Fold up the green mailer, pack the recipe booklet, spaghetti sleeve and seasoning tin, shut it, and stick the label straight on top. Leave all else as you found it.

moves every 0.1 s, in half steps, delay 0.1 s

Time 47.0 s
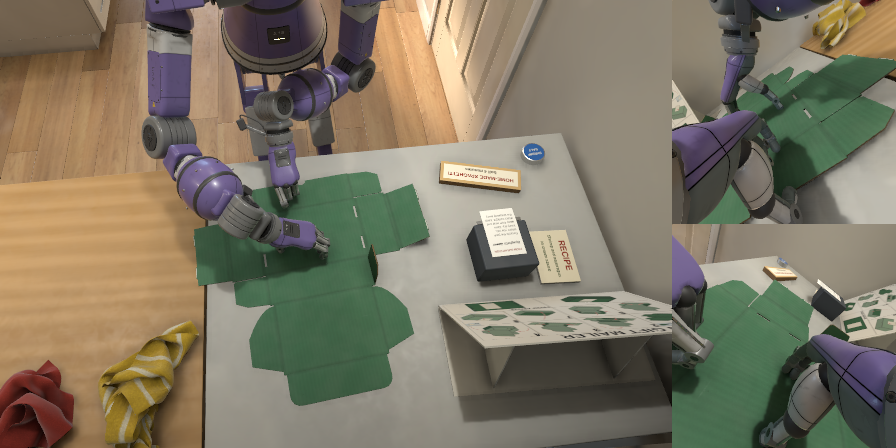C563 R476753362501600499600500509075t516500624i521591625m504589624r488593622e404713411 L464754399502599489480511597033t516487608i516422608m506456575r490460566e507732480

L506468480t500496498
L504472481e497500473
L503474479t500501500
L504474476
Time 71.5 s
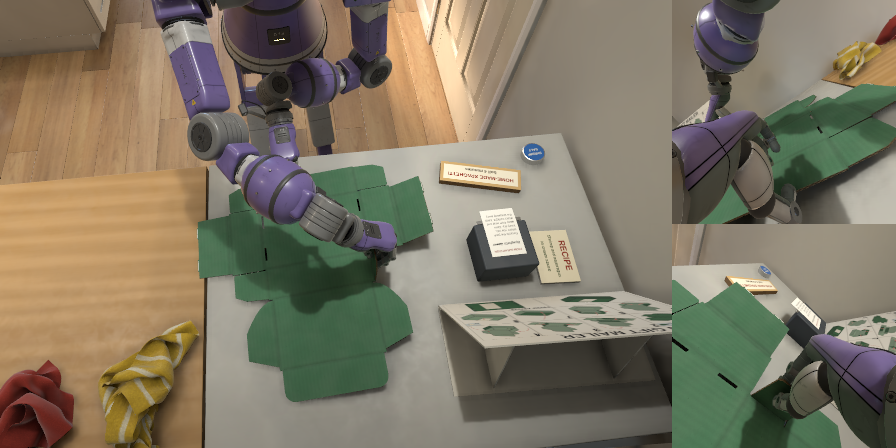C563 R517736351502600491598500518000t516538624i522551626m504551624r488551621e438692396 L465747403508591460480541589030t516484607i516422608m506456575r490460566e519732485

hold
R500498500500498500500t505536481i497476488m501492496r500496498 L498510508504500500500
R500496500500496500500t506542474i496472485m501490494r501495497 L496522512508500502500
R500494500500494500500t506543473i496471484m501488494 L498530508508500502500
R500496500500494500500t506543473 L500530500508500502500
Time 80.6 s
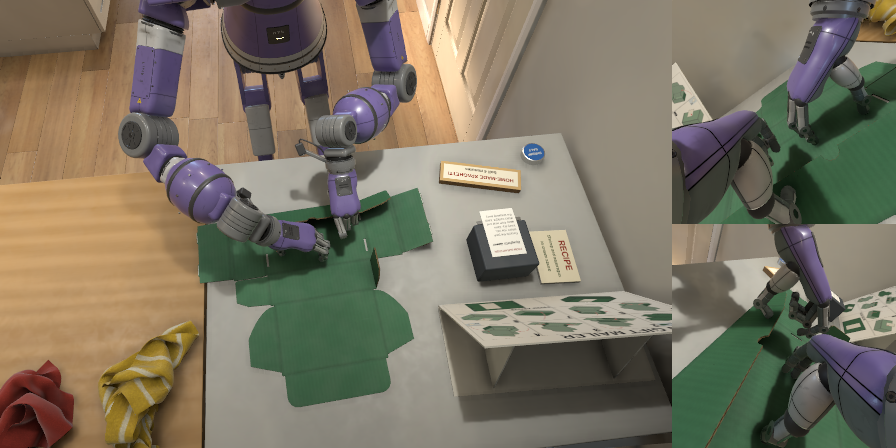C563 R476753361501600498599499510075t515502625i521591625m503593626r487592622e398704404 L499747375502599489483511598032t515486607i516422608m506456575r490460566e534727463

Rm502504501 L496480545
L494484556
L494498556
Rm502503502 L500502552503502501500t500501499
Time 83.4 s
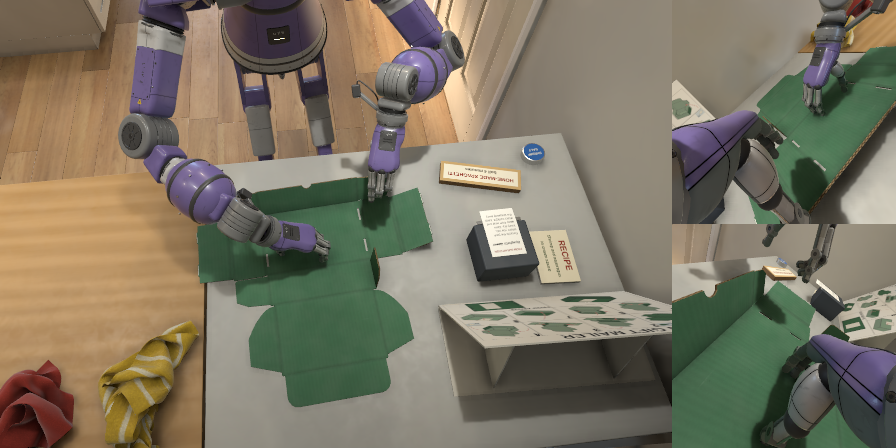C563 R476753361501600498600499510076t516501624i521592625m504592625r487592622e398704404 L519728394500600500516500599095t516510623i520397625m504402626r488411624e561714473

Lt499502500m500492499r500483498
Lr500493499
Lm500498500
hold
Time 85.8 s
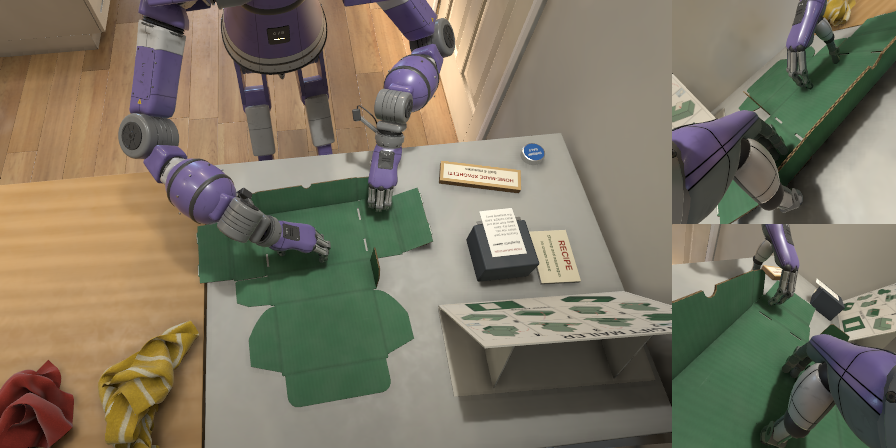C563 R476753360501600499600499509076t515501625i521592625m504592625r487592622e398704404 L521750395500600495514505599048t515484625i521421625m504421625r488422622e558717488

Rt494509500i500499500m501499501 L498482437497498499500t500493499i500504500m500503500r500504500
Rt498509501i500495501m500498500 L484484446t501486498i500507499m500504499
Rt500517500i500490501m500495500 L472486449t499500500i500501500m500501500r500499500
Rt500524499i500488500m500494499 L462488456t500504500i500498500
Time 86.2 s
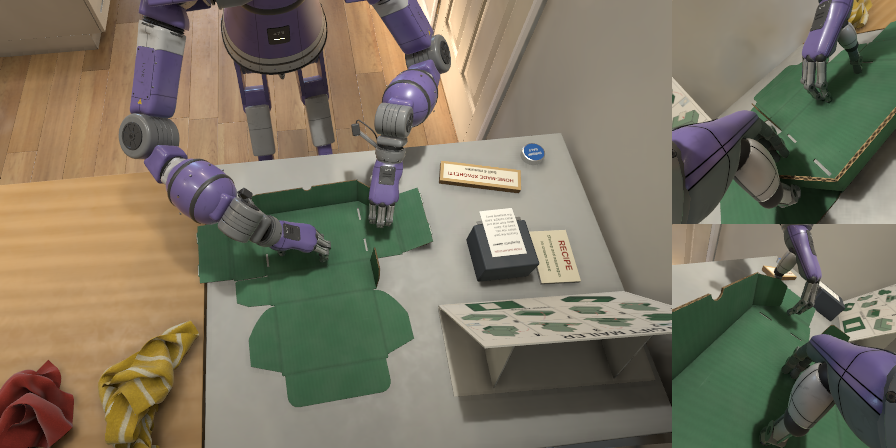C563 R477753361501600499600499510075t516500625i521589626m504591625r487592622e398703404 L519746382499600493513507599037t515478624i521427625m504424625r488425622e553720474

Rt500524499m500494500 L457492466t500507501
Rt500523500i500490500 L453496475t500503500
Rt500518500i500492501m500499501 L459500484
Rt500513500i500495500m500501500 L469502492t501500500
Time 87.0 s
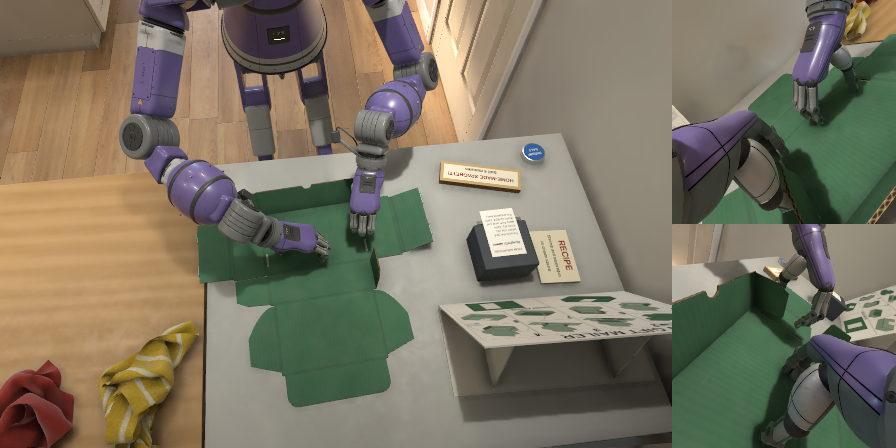C563 R476753361500600499599500511073t516501624i520590625m504588624r487592622e398703403 L513745379500600496512504599046t515485624i521424625m504423625r488422622e549721468

Rt499504501 L572498527509498499500
Rt499504500i501500500 L580496543504496500500t500499500
Rt499503500 L575494557
Ri500501500 L545496559501496502500
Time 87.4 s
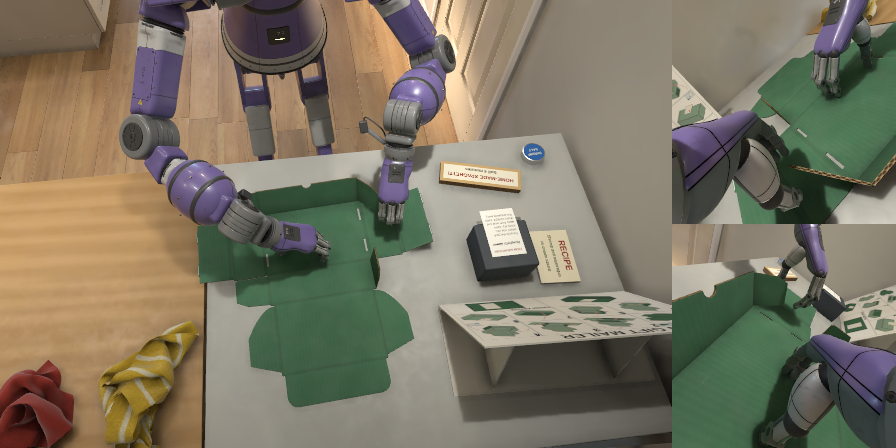C563 R477753360501600499599499511074t516500624i521590625m504589625r487592622e398703403 L529743388500600499510501600045t516484625i521424625m504423625r488422622e560716478

L523498559
L512498559502498499500
L500500552502498499500
L482504542502496499500
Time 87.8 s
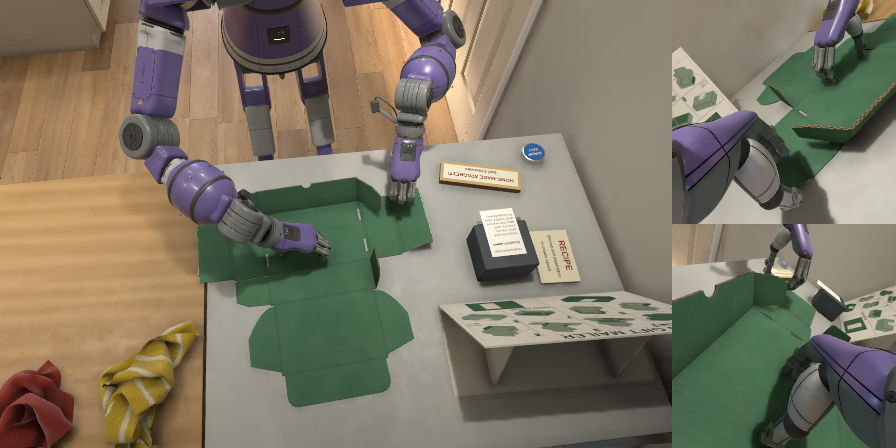C563 R477753361501600499599499511074t516500624i520590625m503589624r487592622e398703404 L533742399500600499508501600045t516483625i521424625m504423625r488422622e563712489

Rt499503501 L457504518502494499500
L431496482
Rm501503501 L422490457501494502500
L426490455501490502500
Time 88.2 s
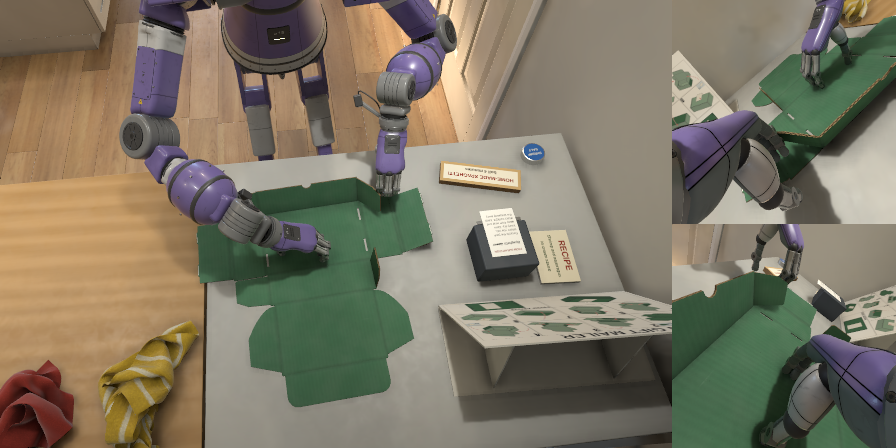C563 R477753361501600499599499511074t516500624i520590625m503589625r487592622e398703403 L520742400500600500504500600045t516483625i521424625m504423625r488422622e556718486

L434494468500486500500t499499500r500503500
L440498481500486500500t500494499i500503500m500502500
L447502489500488500500t500489498i500505499m500503499r500505500
L453504490500490500500t501486497i500507499m500505499
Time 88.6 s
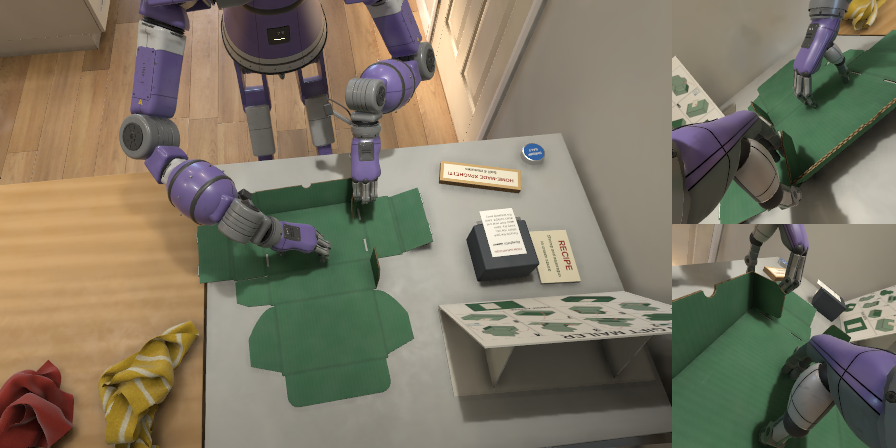C563 R477753360501600499599499511074t516500624i520590625m504589625r487592622e398703403 L507741396500600500494500600038t515479624i520426625m504425625r488426622e544725476

L462506489500490500500t501488498i500506499r500504500
L471510488500490500500t501491499i500506500m500504500r500503500
L476512489500490500500t501493500i500506500m500504500r500504500
L482512488501492502500t500496500r500504500
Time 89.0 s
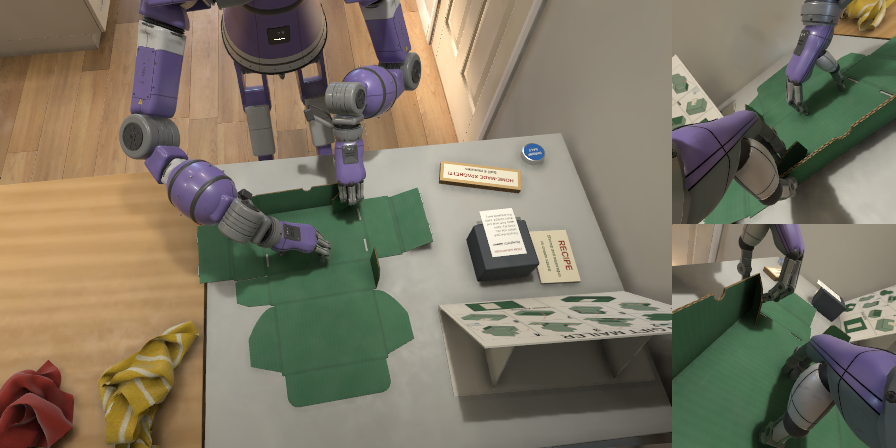C563 R477753361501600499599499511074t516501624i520590625m504589625r487592622e398703403 L500742394501600499486501599022t515469623i520433624m504430624r488430622e536728473

L488508489501494502500t500500501i501502500m500502500r500505500
L496504493502496499500m500502500r500505500
Lt501499500m500502500
L500502496500500500500t501497499i500501500m500502500r500503500
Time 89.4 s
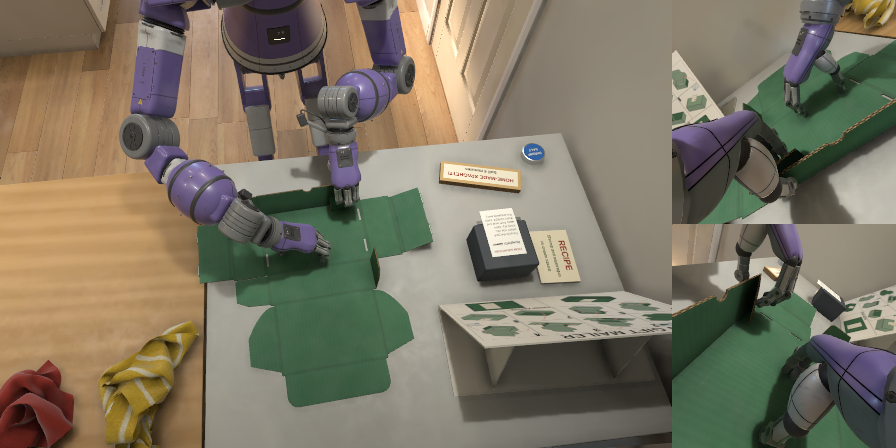C563 R477753360501600499599499511074t516501624i520590625m504589625r487592622e398703403 L499743394501600500483500599021t515470624i521435624m504433624r488436622e534729472

hold
Lm500501500
L501502497t500498500
Lt500500501i500499500m500499500r500499500
Lt500501500m500498500r500498500
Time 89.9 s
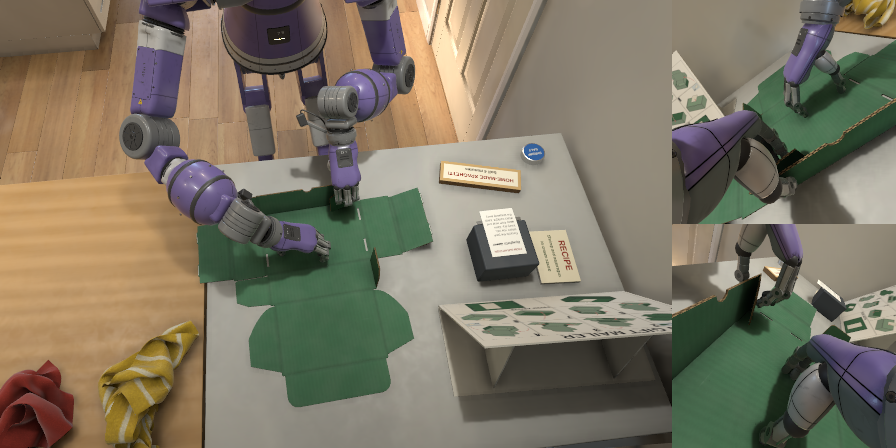C563 R477753361501600499599499511074t516501624i520590625m504589625r487592622e398703403 L499743394500600500483500599020t515470624i521435625m504434624r488438622e534729473

Lt500502500i500498500m500497500r500497500
Lt500503500i500498500m500497500r500497500
Lt500503500i500497500m500497500r500497500
Lt500510500i500491500m500492500r500489500
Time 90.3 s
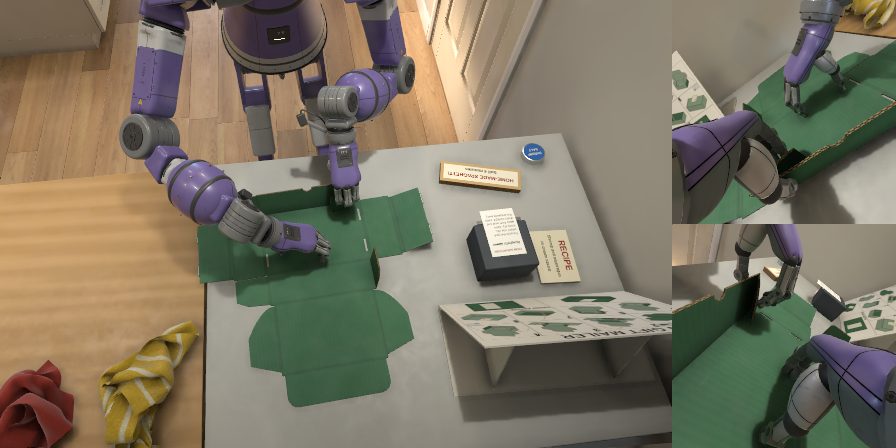C563 R477753360501600499599499511074t516501624i520590625m504589625r487592622e398703403 L499743394500600500483500599026t515473624i521432625m504431624r488435622e534729473

Lt501518500i500483501m500487501r500484500
Lt501520500i500476500m500483501r500480499
Lt500517500i500475498m500484500r500484500
Lt500509500i500488499m500491500r500489500
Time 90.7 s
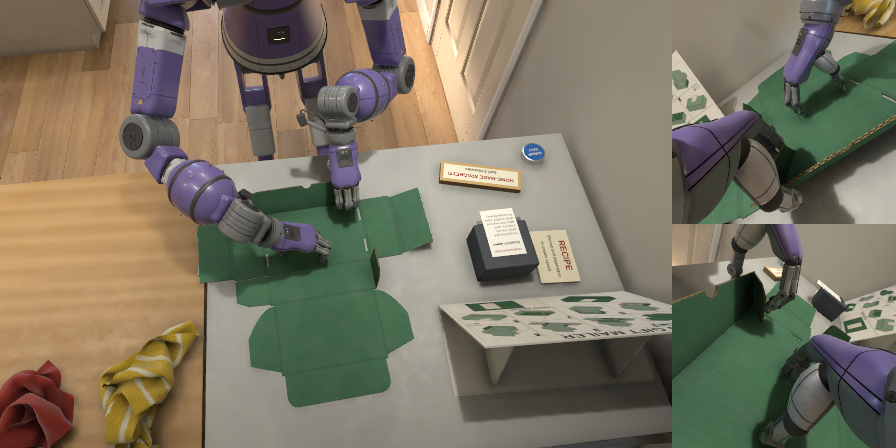C563 R477753360501600499599499511074t516501624i520590625m504589625r487592622e398703403 L499743394500600500483500599058t515489624i521415626m504418625r488418622e534729472

Li500500501m500496500r500495500
Li500506501
Li500506501
Li500505500
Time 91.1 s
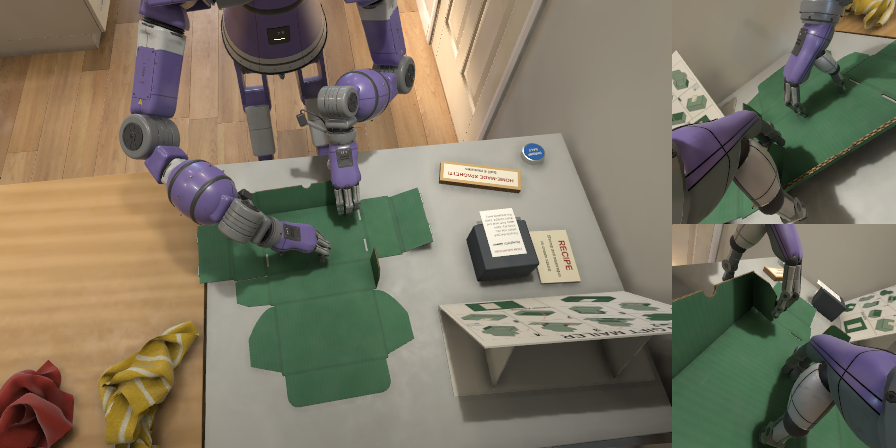C563 R477753360501600499599499511074t516501624i520590625m504589625r487592622e398703403 L499743394500600500483500599076t515498624i521405625m504409625r488408622e534729472

Li500504500
L501494497i500504500
L501474497
L501456497i499503501
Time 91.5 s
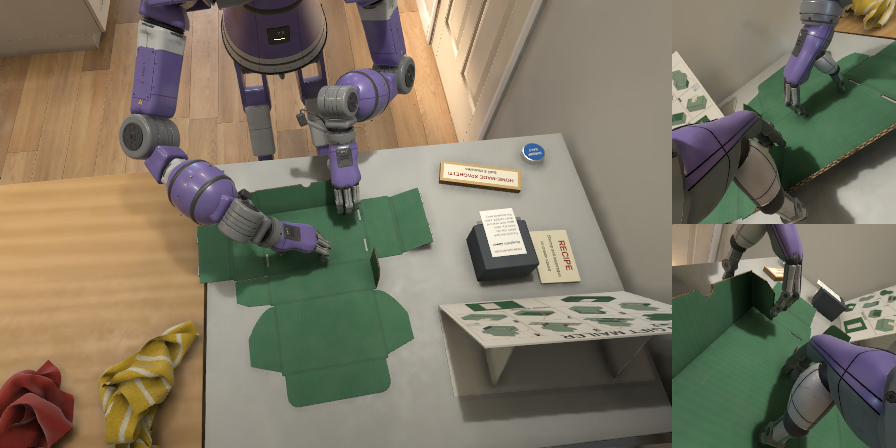C563 R477753360501600499599499511074t516501624i520590625m504589625r487592622e398703403 L499742394500600500483500599075t515498624i522408625m504409625r488408622e534729472

L501450497i499499500
L501458497
L501480497
hold
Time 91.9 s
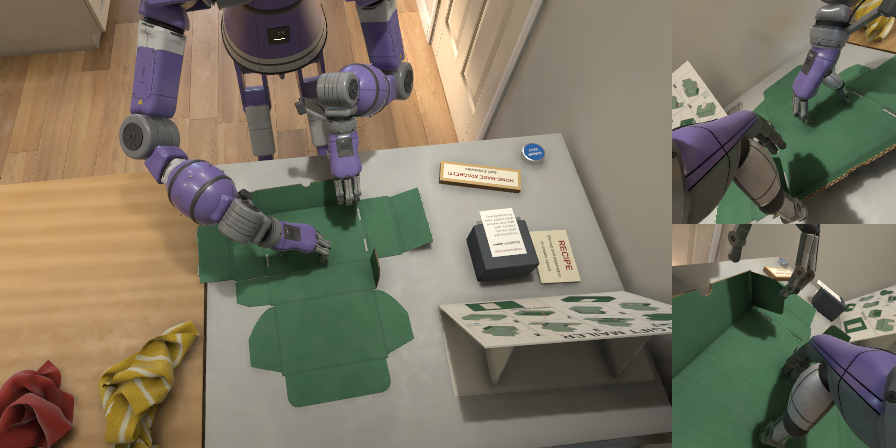C563 R477753360501600499599499511074t516501624i520590625m504589625r487592622e398703403 L499732394500600499483501599075t515498624i521409625m504408625r488408622e532728466

hold
hold
hold
hold
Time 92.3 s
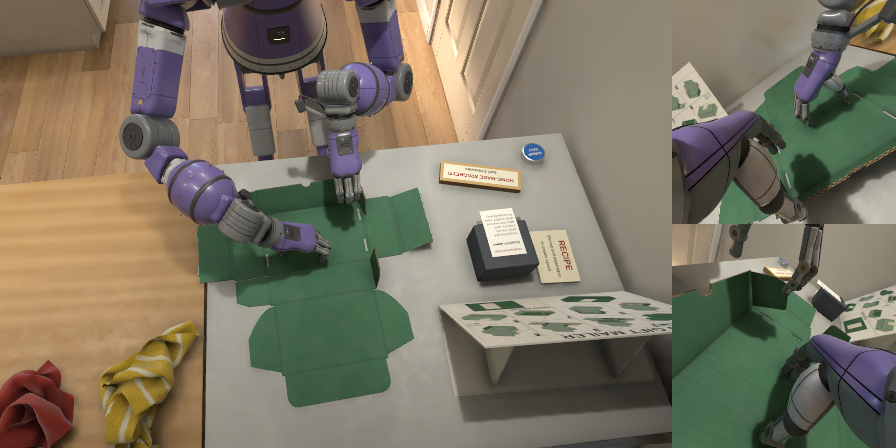C563 R477753360501600499599499511074t516501624i520590625m504589625r487592622e398703403 L499732394500600500483500599075t515498624i520409625m504408625r488408622e532728466

R494524506
R494510506
R496494505 L501500497
R491480504 L501498497500502500500
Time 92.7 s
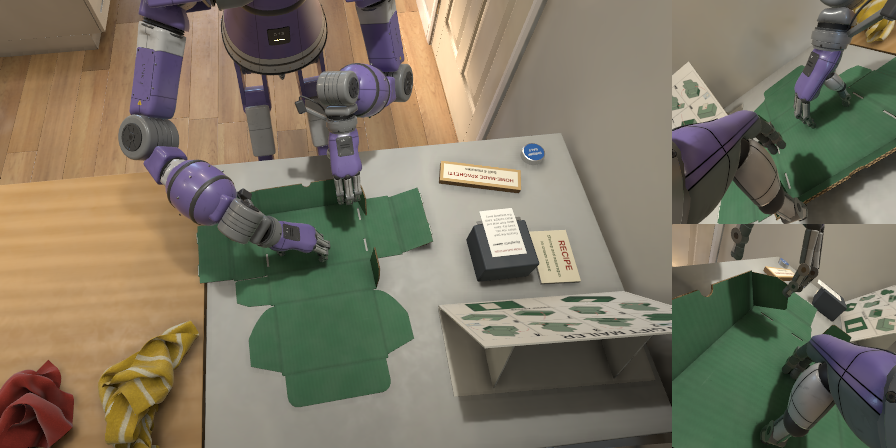C563 R476753361500600500599500511073t515502625i520591625m504590625r487592622e398703404 L499732393500600500483500599075t515498624i520409625m504408625r488408622e532728465

R456470505501500497500t500499500i501501500m500501500 L497498492500516500500
R414472507501500494500 L494498487500530500500
R392474510501498494500 L492498484500536500500
R392474510501498494500e411474531 L492498484500536500500
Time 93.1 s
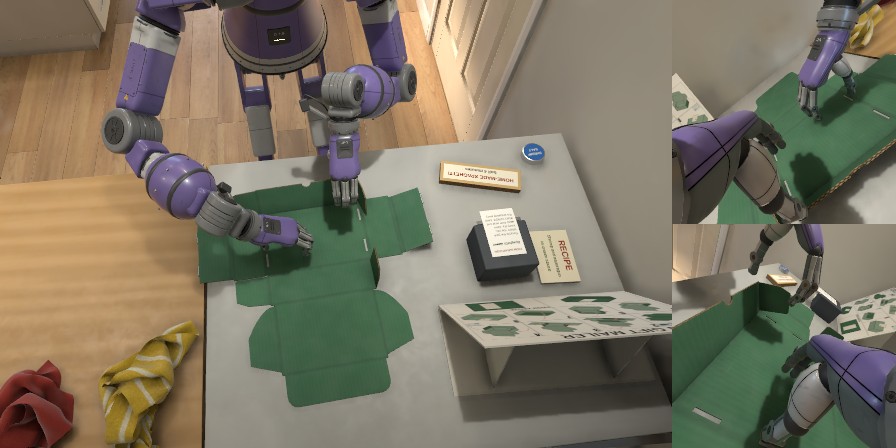C563 R461746363503600500599497511075t515502625i521592625m504592625r487592622e384701408 L498731391501600500501500600075t515498624i520409625m504408625r488408622e535727464

R394474509503498493500 L494498483500536500500
R396476508503498493500 L494498483500536500500
R395486503501498494500 L494498483501538502500
R395500499501498494500 L494498483501538502500
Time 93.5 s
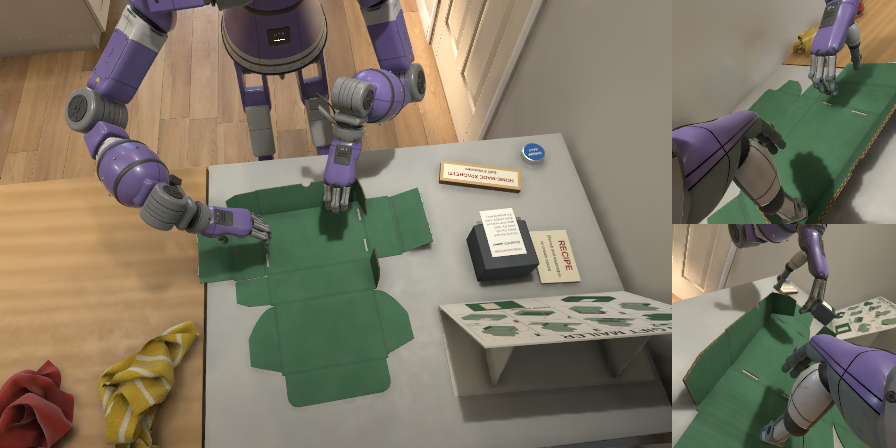C563 R439741364508600500599492513075t515502625i521592625m504592625r487592622e367695416 L496731387501600500528500596075t515498624i520409625m504408625r488408622e540724460

R396516491504498495500 L494498483500536500500
R403526486502500496500 L494498483498536501500
R438520488501500497500 L494496483498536501500
R478508495 L494496483501536502500
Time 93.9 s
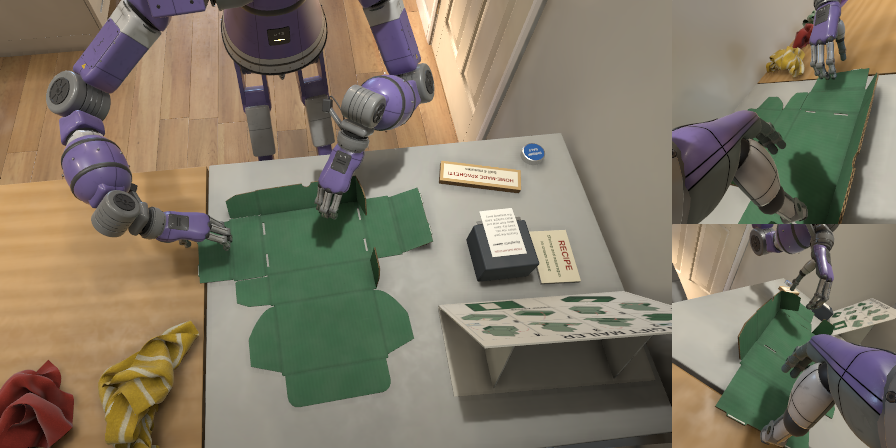C563 R421744363511599501599489513075t515502625i521592625m504592625r487592622e362692421 L495730384500600500550500587075t515498624i520409625m504408625r488408622e543721456

L494498483501536502500
L494498483500538500500
L492498484500538500500
L494496483500536500500
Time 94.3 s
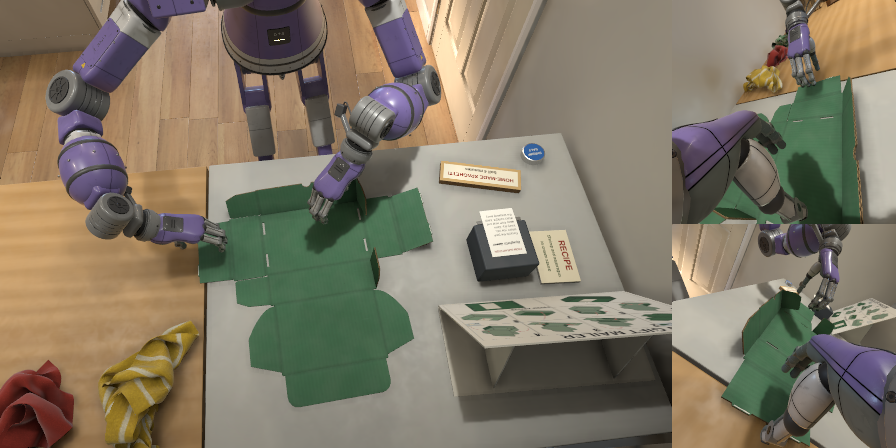C563 R420744363511599501598489513075t515502625i521592625m504592625r487592622e361692421 L493729380500600500574500567075t515498624i520409625m504408625r488408622e546717449

L494496483500536500500
L492498484500536500500
L492498484500538500500
L494500483501536502500
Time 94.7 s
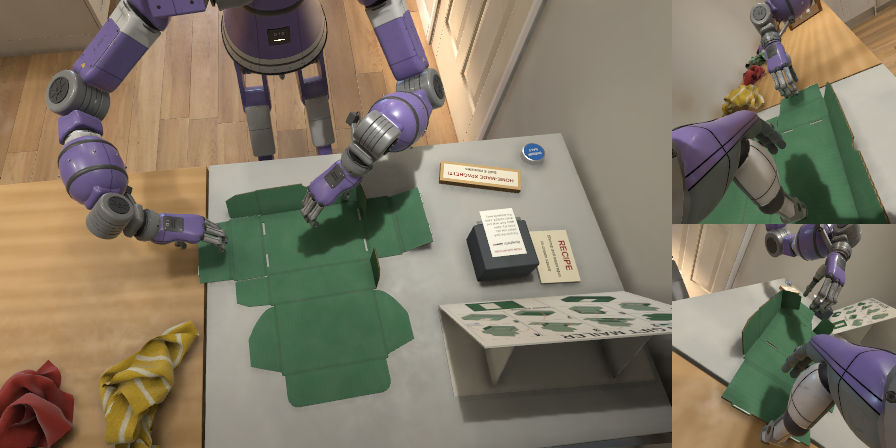C563 R420744363511599501598489513075t515502625i521592625m504592625r487592622e361692421 L492728376501600500590500544075t515498624i520409625m504408625r488408622e546712442

L496514486500532500500
L495532489500526500500
L496562493500514500500
L499580498500504500500
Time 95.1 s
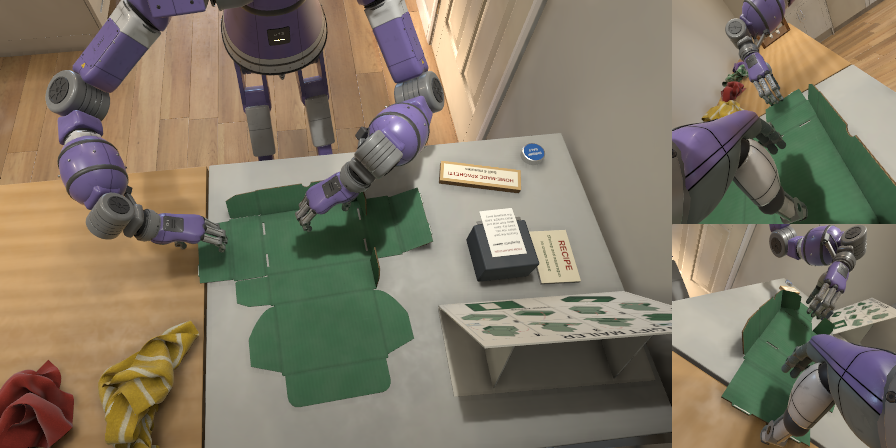C563 R420744363511599501598489513075t515502625i521592625m504592625r487592622e361692421 L491735374500600500596500527075t515498624i520409625m504408625r488408622e544711439

L501562502
hold
hold
L500500500
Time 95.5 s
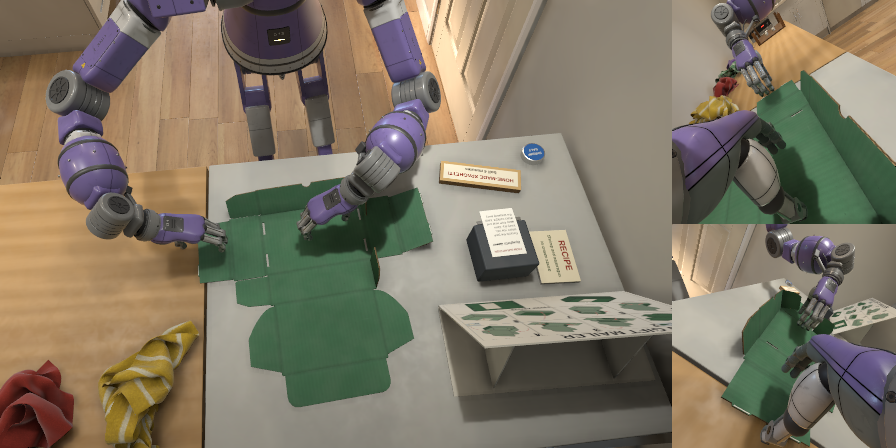C563 R420744363511599501598489513075t515502625i521592625m504592625r487592622e361692421 L491743374500600500596500527075t515498624i520409625m504408625r488408622e544714441

hold
hold
hold
L499498503
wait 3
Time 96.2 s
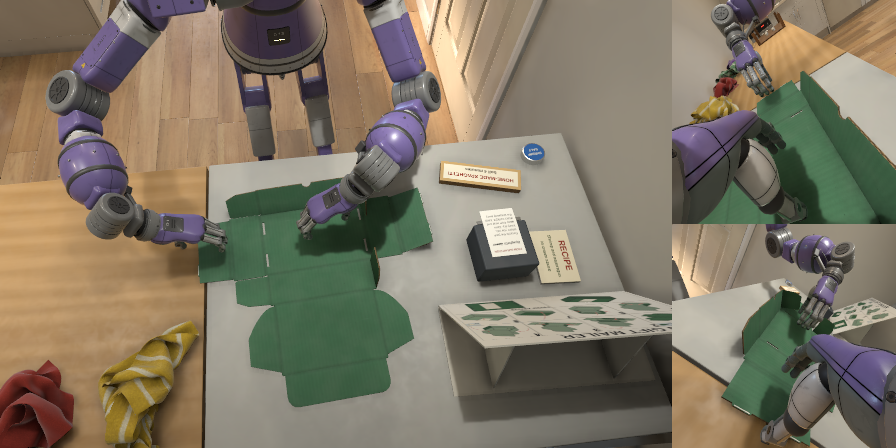C563 R420745363511599501598489513075t515502625i521592625m504592625r487592622e361692421 L491742374500600500596500527075t515498624i520409625m504408625r488408622e544714442

Rm500499500
Rt500496500i498504500m500486497r500493499
Rt500491500i496509500m500468484r501468490
Rt500488499i495512499m502457461r502451467
Rt500490498i496509498m502469456r502460451
Rr502482461
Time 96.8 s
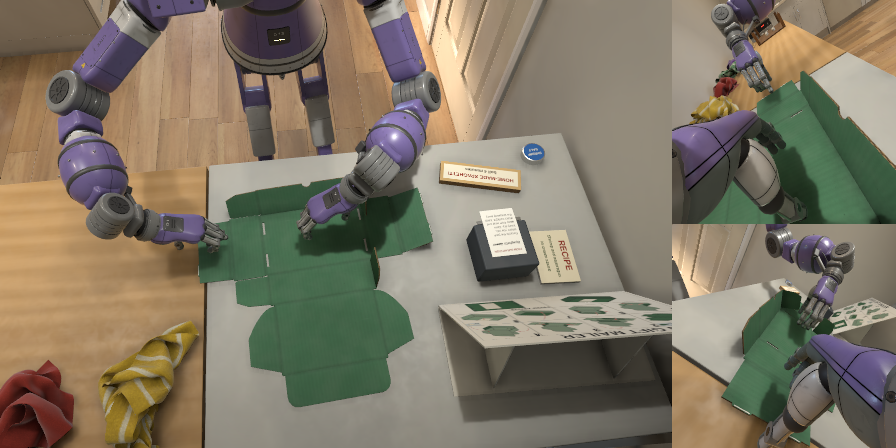C563 R420745363511599501598489513070t515492624i517603625m505550596r489548599e361692421 L491742374500600500596500527075t515498624i520409625m504408625r488408622e544714442

hold
Rm500499496r500499493
Rr500501495
Rr500501497
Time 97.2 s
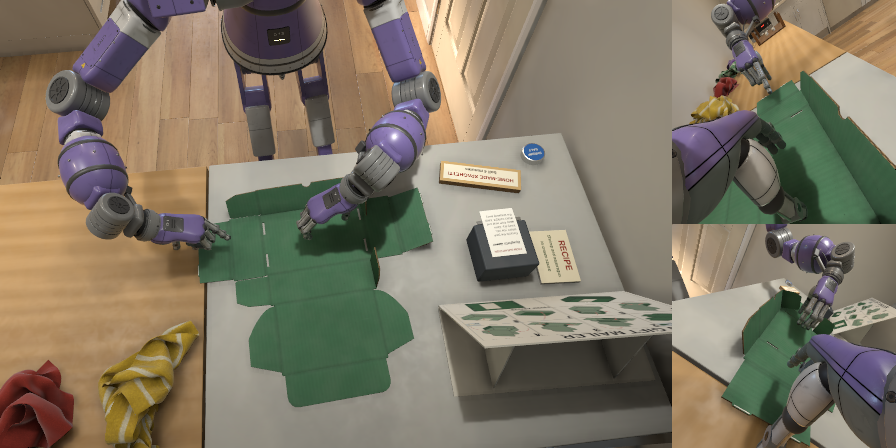C563 R420745363511599501598489513072t515488623i515606624m506544575r490539568e361692421 L491742374500600500596500527075t515498624i520409625m504408625r488408622e544714442

hold
hold
R500504500t500501500i500495501 L500510500
R500508500t500507502i500488502 L500518500
R500510500t500512502i500484498 L501524502
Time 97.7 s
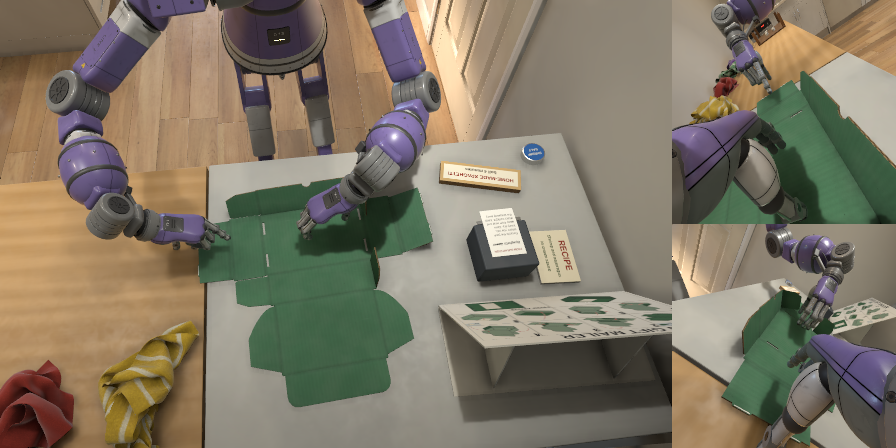C563 R420745363511599501598489513069t515488623i515602624m506544575r490540566e361692421 L491744374500600500596500527075t515498624i520409625m504408625r488408622e544714442

R500510500t500514500i500486493 L501522502
R501510502t500511497i500488486 L500524500
R501510502t500509493i500493489 L500524500
R500508500t500510486i500496492 L500522500
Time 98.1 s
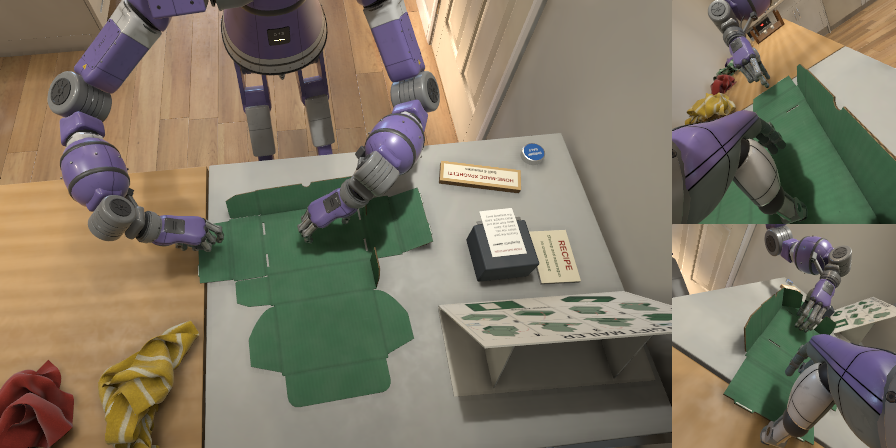C563 R420747363511599501598489513043t515505623i516582614m506544575r490540566e362693421 L491749374500600500596500527075t515498624i520409625m504408625r488408622e543715444

R500508500t501512490i500498500m500500499 L500522500
R500510500t501514500i502487495m500500497r500500498 L500520500
R500510500t499499499i500499497m501500500r500499500 L500516500
R500510500t499501498i500499500r500500499 L501518502
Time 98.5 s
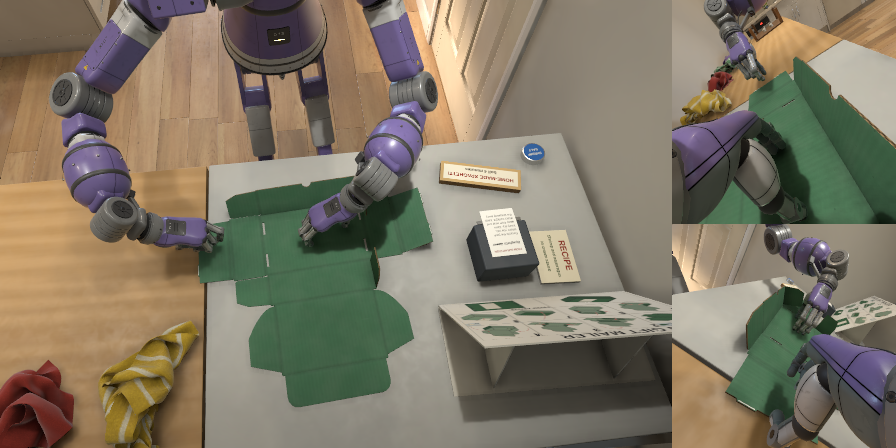C563 R420749363511599501598489513024t516519615i517572608m506544573r490540565e363694421 L491752374500600500596500527075t515498624i520409625m504409625r488408622e542716444

R500510500t500496494i499506500m500500501r500500501 L501522502
R500510500t501499495 L501528502
R501510497 L504534502i501499500m500498501
R501510497 L504536502m499497501
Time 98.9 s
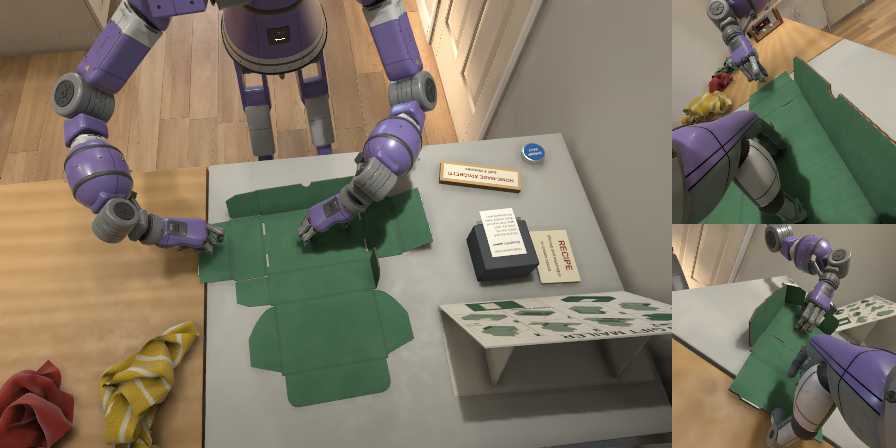C563 R420751363511599501598489513029t516516609i516577608m506544574r490540566e363694421 L490753374500600499596501527075t515500624i521409625m504410624r488408622e542716444

R501510497t499500499 Lt499497501
R501510497 Lm499496502
R502508496 Lt499496501m499495502
R502506496 Li500498501
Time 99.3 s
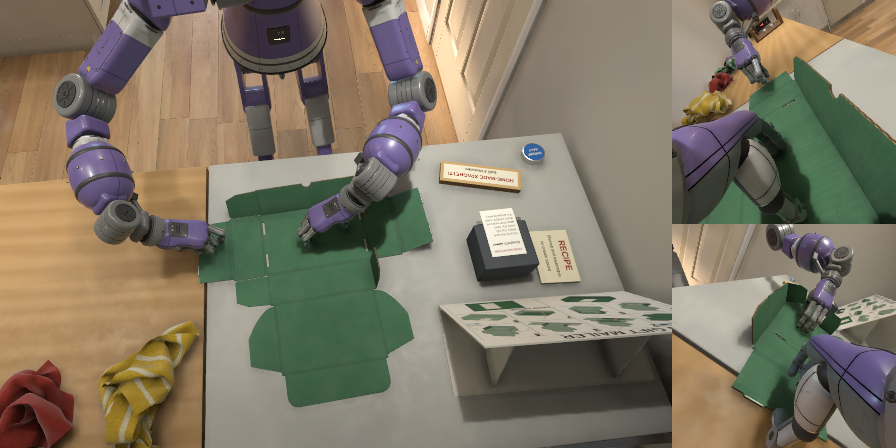C563 R420753363511599501598489513030t516516607i516578608m506544574r490540566e364695421 L490753374500600499596501527075t516500624i521410625m505410624r488408622e542716444

Li500497501m498494502
Lt498495501
R500500496 Li500497500m498494502
Lt498495500m498493501
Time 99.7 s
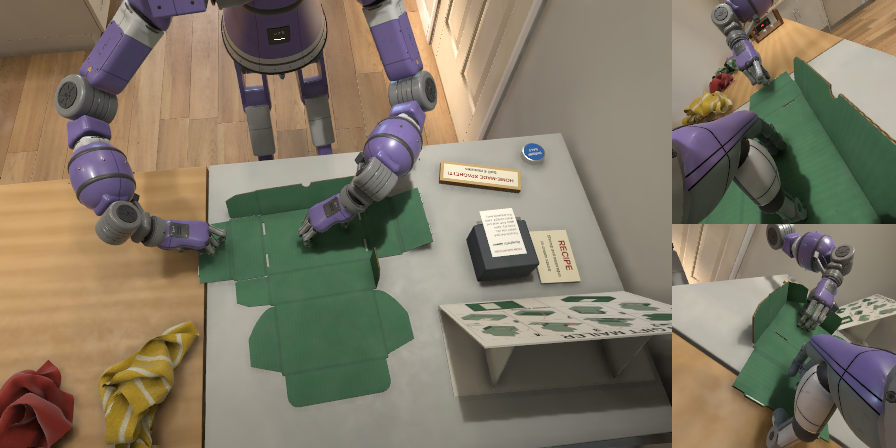C563 R420753363511599501598489513030t516516607i516578608m506544574r490540566e364696421 L490752374499600499596501527074t516499625i521409626m505410625r488408622e542716444

Lt499494500i500498499m499498500
R500500493 Lt500486500i500504500m499502500
R499500491 Lt500479500i500509500m500505500
R500500493 Lt500482500i500507500m500503500
Lt500487501i500505501m500502501
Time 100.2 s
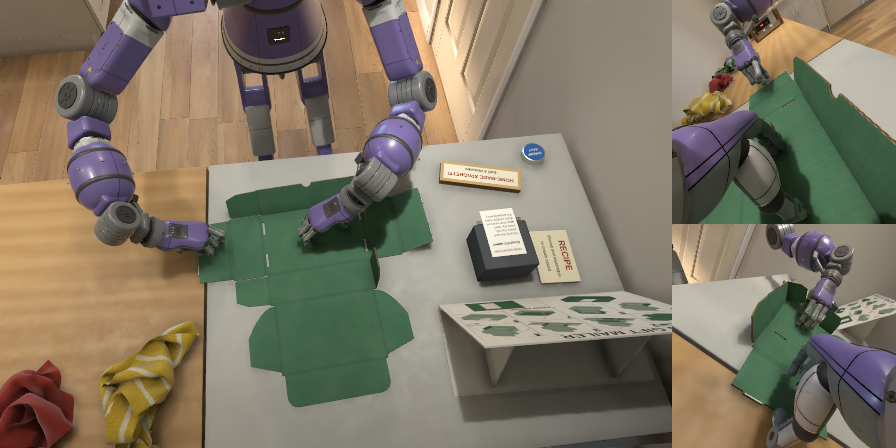C563 R420753363511599501598489513030t516516607i516578608m506544574r490540566e364696421 L490753374500600499596501527075t516500624i521409625m505410624r488408622e542716444

Lt500490501i500503501m499501501
Lt499492501i500502501m499500501
R501504497 Lt499494501i500501500m499499501
R501514497 Lt499495501i500500499
R502520496
R503518498 Lt499496500i500499500
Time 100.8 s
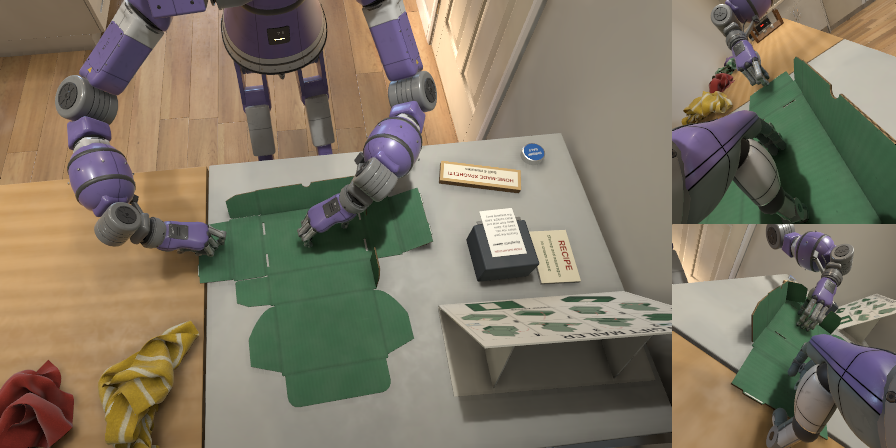C563 R420754363511599501598489513030t516516607i516578608m506544574r490540566e364696421 L490753374500600499596501527075t516500624i521410625m505411625r488408622e542716444

R506514498 Lm499498501
R511508498
R513504499
R516500499e501496494
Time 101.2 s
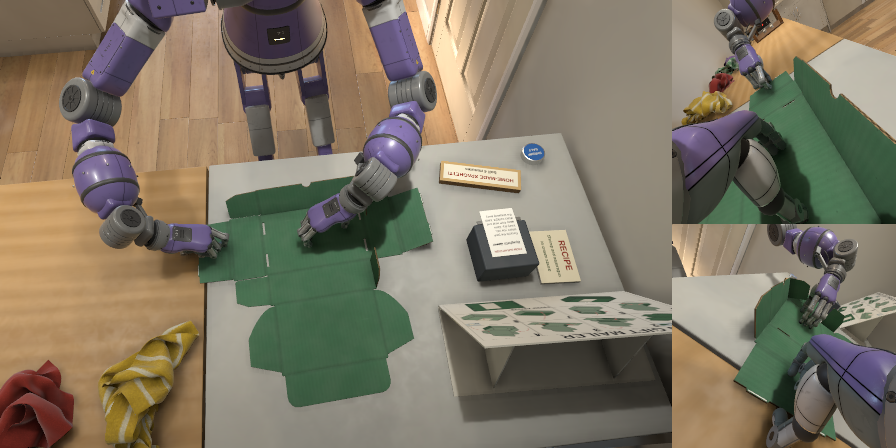C563 R422757363511599501598489513030t515516607i516578608m506544574r490540566e366698421 L490753374500600499596501527075t516500624i521410625m505411624r488408622e542716444

R514500500 Lt499496501
R512492500
R509486499502500499500
R511480498t501503499 Lt499496500
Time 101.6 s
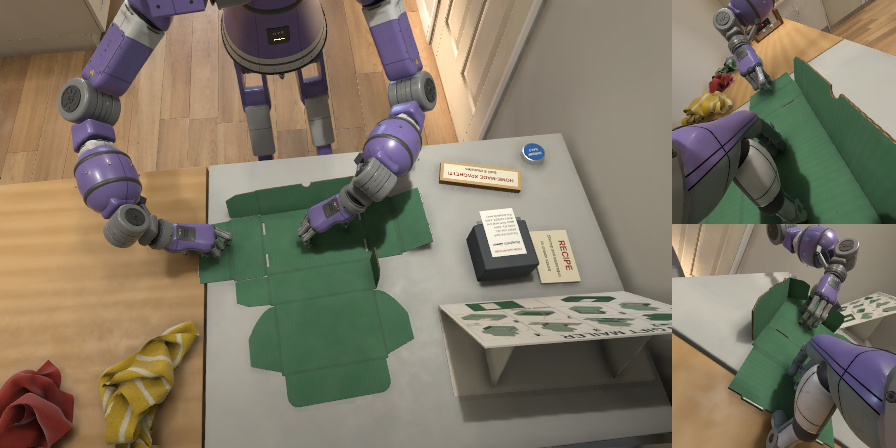C563 R423756363511599501599489513032t515513608i516578608m506544574r490540566e365697420 L490753374499600499596501527075t516501624i521410625m505411625r488408622e542716444

R512476500t501503498
R512470500t501504498
R516468502
R523472502t500505498
